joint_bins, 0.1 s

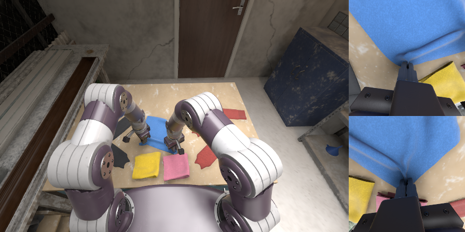R joints -30 28 49 80 1 23 -2, 385 1 835, 0 0 -100, 53 -85 0, 7. L joints -3 25 46 86 -1 23 -45, 425 171 850, 0 1 -100, -76 -65 0, 4. Torso joints 727. Base. Head 0 52. Camera 17 1 1596, 62 0 -79, 0 -100 0

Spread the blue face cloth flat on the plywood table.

128 128 128 128 128 128 128 15 128 128 128 128 128 128 128 5 128 128 128 128 128 128
